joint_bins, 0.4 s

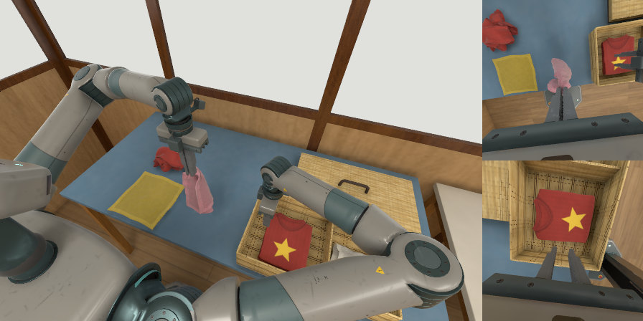R joints 110 61 -111 129 -85 82 -24, 464 -313 947, 0 0 -100, -100 0 0, 30. L joints 109 9 -76 109 114 -99 -76, 423 -53 1138, -1 0 -100, 0 -100 0, 4. Torso joints 670. Base. Camera 63 -366 1658, 64 26 -72, 38 -93 1

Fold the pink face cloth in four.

128 128 128 128 128 128 128 60 128 128 128 128 128 128 128 0 128 128 128 128
